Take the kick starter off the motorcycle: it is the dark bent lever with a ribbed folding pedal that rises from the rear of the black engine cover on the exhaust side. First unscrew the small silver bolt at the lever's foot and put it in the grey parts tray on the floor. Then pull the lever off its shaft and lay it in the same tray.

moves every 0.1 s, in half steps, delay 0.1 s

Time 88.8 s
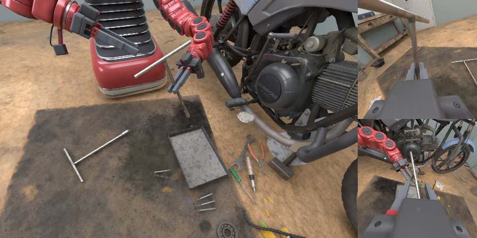C549 R475564366586551505519477405040e398541407 L500599366454528416422532554010e513584470

R518538536536524509500e574538540 L546538546507492465500
R520538535536524509500e567534536 L546536546507490465500
R526540538536522509500e560534533 L547540549507490465500e513492554
R529544540536522509500e553534532 L546536551508492463500e511490553
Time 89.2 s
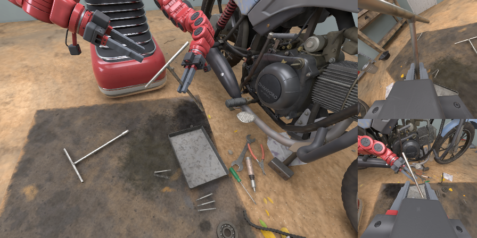C549 R478571372584554504504500400040e411549416 L509607374467542415428547551010e515584479

R533546541535522511500e551538533 L545540552508492463500e509490552
R536548543535522511500e547536535 L547540553508490463500e505496534
R543550544536522509500e546534537 L545538552508490463500e506490550
R545554548536522509540e543532538 L546540555508490463500
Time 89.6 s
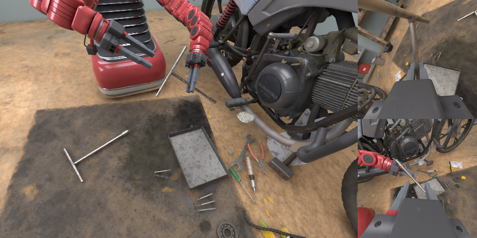C549 R484580379581558505489523403040e421555422 L517615383483552416438561550010e517582489

R546556546534524508500e543530540 L549540554508490463500
R544552545534524508500e538524540 L546540555508492463500
R544552545534524508500 L545536552508492463500e492502541
R546554546536522509500 L544540554508492463500
